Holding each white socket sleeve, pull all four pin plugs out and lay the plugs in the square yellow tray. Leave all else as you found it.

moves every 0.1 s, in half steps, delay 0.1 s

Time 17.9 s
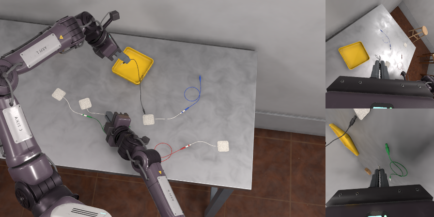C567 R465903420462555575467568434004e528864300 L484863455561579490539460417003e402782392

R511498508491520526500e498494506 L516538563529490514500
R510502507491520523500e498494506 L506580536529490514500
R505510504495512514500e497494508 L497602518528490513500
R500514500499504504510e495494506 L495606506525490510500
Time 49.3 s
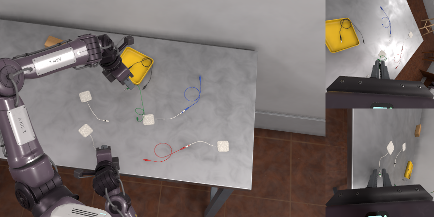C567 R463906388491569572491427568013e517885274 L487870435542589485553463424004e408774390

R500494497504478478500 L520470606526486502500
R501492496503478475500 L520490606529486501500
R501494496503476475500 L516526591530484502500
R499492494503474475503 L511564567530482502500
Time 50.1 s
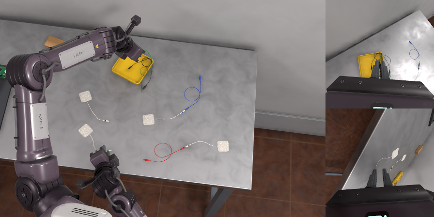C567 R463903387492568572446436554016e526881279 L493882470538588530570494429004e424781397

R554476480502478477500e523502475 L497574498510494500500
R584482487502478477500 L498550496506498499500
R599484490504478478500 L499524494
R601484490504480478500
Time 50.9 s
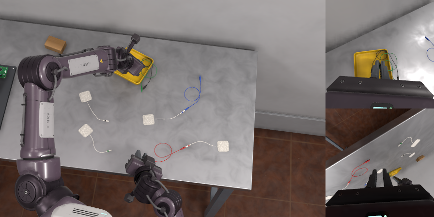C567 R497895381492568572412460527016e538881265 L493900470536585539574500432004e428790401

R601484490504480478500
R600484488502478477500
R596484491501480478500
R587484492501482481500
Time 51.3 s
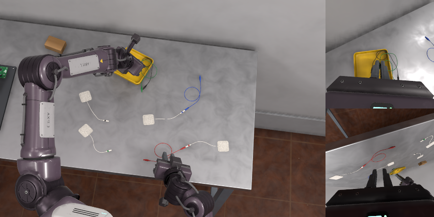C567 R520892379491569572404476511016e548875261 L493900470536585539574500432004e428790401

R567488492503486485500
R545492493503492490500
R521494495
hold
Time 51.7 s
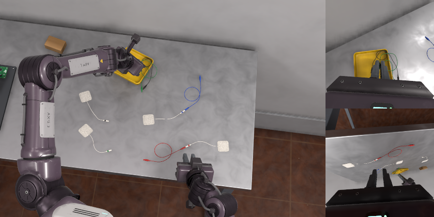C567 R535890377491569572401487501016e555870258 L493900470536585539574500432004e427790401

R500498497500500500500
hold
R500500497 L500500497
L498512499
L498526499
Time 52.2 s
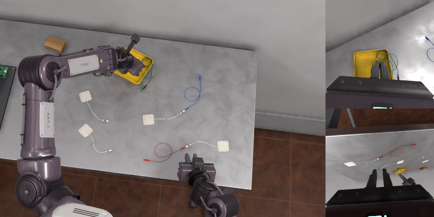C567 R536889377492569572401487500016e555870258 L493900470536585539574500432004e427790401

L498530499
L498522499500500500512
L500510497
hold
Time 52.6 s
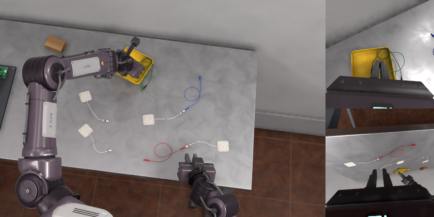C567 R536890377492569572401487500016e555870258 L492906470536585539574500432004e429794403

hold
R500498497
hold
hold
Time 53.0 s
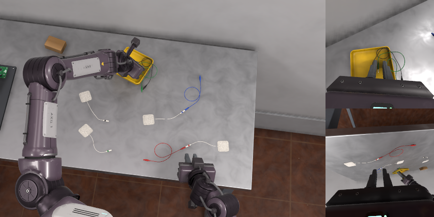C567 R536889377492569572401487500016e555870258 L493907470536585539574500432016e430794403

hold
hold
hold
hold
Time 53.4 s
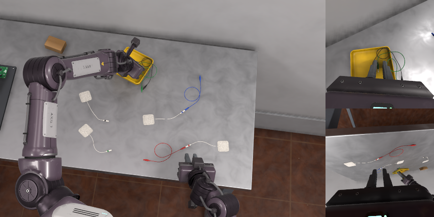C567 R536889377492569572401487500016e555870258 L492907470536585539574500432016e430794403

hold
hold
hold
hold
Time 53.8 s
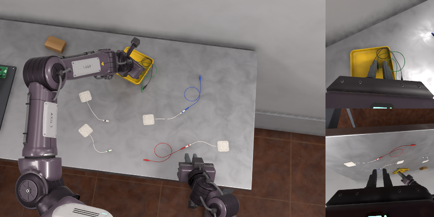C567 R535889377492569572401487500016e555870258 L492907470536585539574500432016e430794403

hold
hold
hold
hold
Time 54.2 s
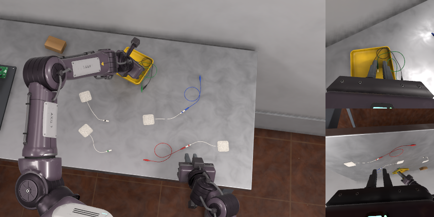C567 R535889377492569572401487500016e555870258 L492907470536585539574500432016e430794403

hold
hold
hold
hold
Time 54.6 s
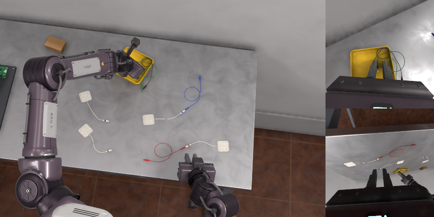C567 R535889377492569572401487500016e555870258 L492907470536585539574500432016e430794403

hold
hold
R500498497503482482500 L500478497
R500498497504464464500 L498456496
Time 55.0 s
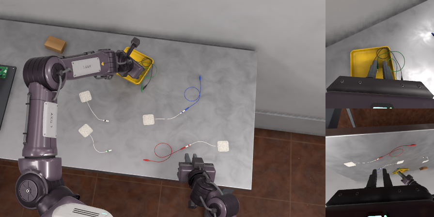C567 R535889377492569572401487500016e555870258 L492907470536585539574500432016e430794403

R501498496506458457500 L493434490
R501498496506460457500 L485424477500500500540
R500496497507460456500 L466438451499502502500e460450473
R500496497507460456500 L448466425496502505500
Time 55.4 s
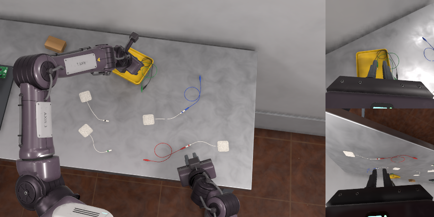C567 R536890377491569572406517472016e559866257 L491894468536585539574500432016e423786399

R500498497506460457500 L439486414496502505500
R500500497505458456500 L437494410496502505500
R501500498505458456500 L435504409495502504500
R501498498506460457500 L438510408495502504500e454480469
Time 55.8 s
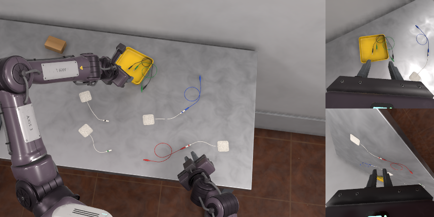C567 R535889377492568572426544450016e563862257 L480890453535586537573500431051e409777392

R501498498506460457500 L437514407496504505500e466478468
R501498496506460457500 L437516410496504505500e471478469
R500498497505460459500 L437524413495502504500e477484474
R500500497506460457500 L439530414495502504500e485488479
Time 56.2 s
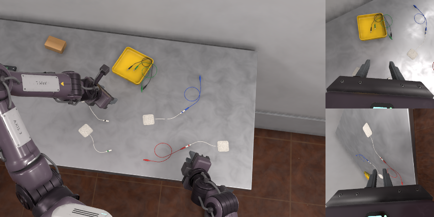C567 R536889377492569572468567433016e566857257 L464892432533588533571500429056e400772384

R501500498506460457500 L443534419496502505500
R500498497506458457500 L450534426496502505500
R500498497505458456500 L462526443
R500498497505462459500 L474518461
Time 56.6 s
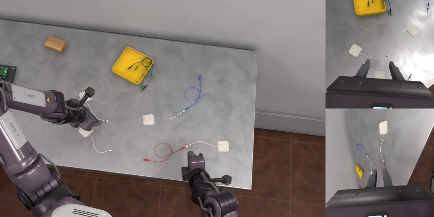C567 R536889377491569572513573432016e569852257 L452900414530590530570501428056e396770380

R500498497505478476500 L485508479
R500498497502492494500
L500498497
hold
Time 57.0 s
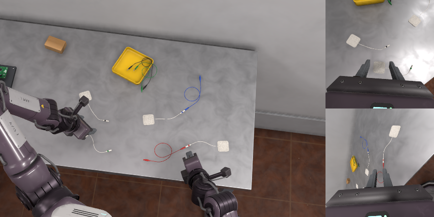C567 R535889377491569572538569439016e570850257 L448902410530590530570500428056e395770380

L500502497
L500514497499502502500
L500526497
L498530499
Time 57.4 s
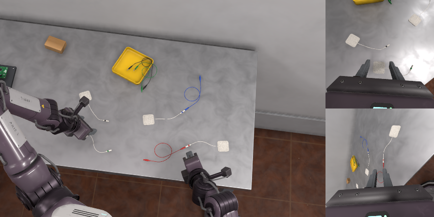C567 R536889377491569572538569439016e570850257 L448904409530591529569500428056e395772381

L500524497
L500512497
hold
L500500500500500500500
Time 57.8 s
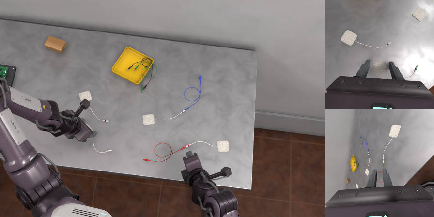C567 R535889377491569572538569439016e570850257 L448909409530591529569500428056e394777385

L500500500500500500480
hold
hold
L501500498
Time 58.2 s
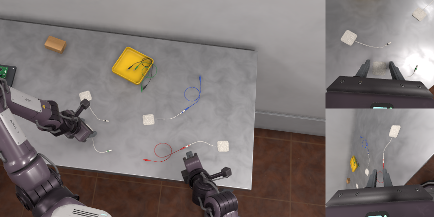C567 R536889377491569572538569439016e570850257 L448909409530591529569500428056e394777385

hold
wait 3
L501500498500500500496
hold
hold
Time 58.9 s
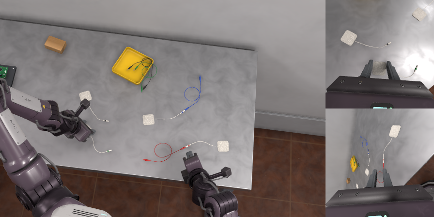C567 R535889377491569572538569439016e570850257 L448909409530591528569500428039e394777385

L493492510501498498500
L482482524
L468478541500496500500
L456480554500492500500e508480489
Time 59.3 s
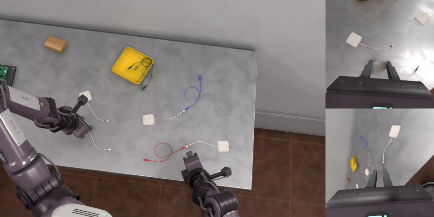C567 R536889377491569572538569439016e570850257 L446907413530591529570500428039e394775383

L446488567500490500500
L442496574500490500500
L443498572502490501500
L446498567502492501500
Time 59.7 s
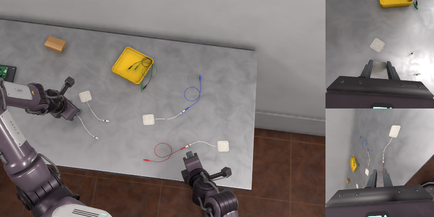C567 R536889377491569572538569439016e570850257 L434905429528591531575500434039e395773382

L458500554502492501500
L469504536500494500500
L477508525500496500500
L481510523
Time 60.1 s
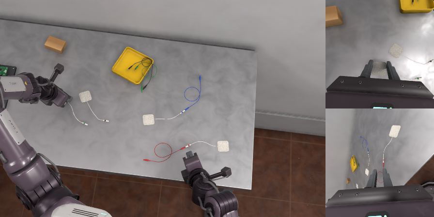C567 R536889377491569572538569439016e570850257 L426906440526591532578500438039e393776383

L483512520502498501500
L487510515500498500511
L493506507500498500500
hold
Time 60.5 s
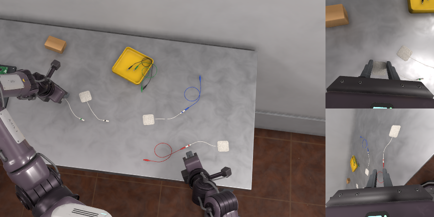C567 R535889377491569572538569439016e570850257 L423909444526591532579500438039e392779385

hold
hold
hold
hold
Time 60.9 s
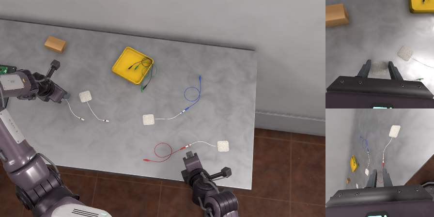C567 R536889377491569572538569439016e570850257 L422909445525591533579500439050e392780385

hold
R501498491491498499500 L501480498
R504498481480498500500 L508462496501500498466
R506496475474496501500 L536458481502504497500e513468485
